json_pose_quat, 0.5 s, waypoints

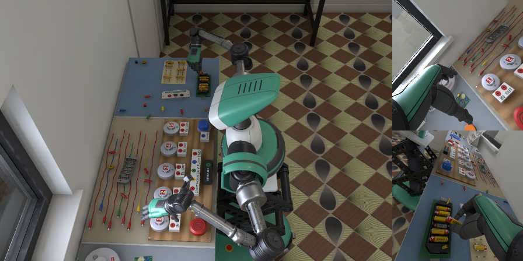R 269 -619 91, -18 12 -98, 31 95 6, 2, tips 15 36 124, 16 59 125, 7 45 63, -10 43 56, -22 42 50. L 359 375 245, 0 0 -100, -97 26 0, 96, tips 15 12 123, 21 -106 124, 4 -106 125, -13 -107 122, -28 -104 102. Base. Camera 144 1052 1563, 6 -64 -77, -100 -6 -4
{"right": {"position": [0.269, -0.619, 0.091], "rotation": [0.099, -0.151, -0.983, -0.045], "gripper": 0.002, "thumb": [0.015, 0.036, 0.124], "index": [0.016, 0.059, 0.125], "middle": [0.007, 0.045, 0.063], "ring": [-0.010, 0.043, 0.056], "little": [-0.022, 0.042, 0.050]}, "left": {"position": [0.359, 0.375, 0.245], "rotation": [0.001, -0.610, 0.793, 0.000], "gripper": 0.096, "thumb": [0.015, 0.012, 0.123], "index": [0.021, -0.106, 0.124], "middle": [0.004, -0.106, 0.125], "ring": [-0.013, -0.107, 0.122], "little": [-0.028, -0.104, 0.102]}, "base": [0.000, 0.000, 0.000]}

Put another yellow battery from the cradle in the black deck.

{"right": {"position": [0.248, -0.608, 0.057], "rotation": [0.119, -0.004, -0.992, -0.031], "gripper": 0.000, "thumb": [0.016, 0.050, 0.119], "index": [0.018, 0.046, 0.121], "ring": [-0.010, 0.043, 0.055], "little": [-0.021, 0.042, 0.050]}}
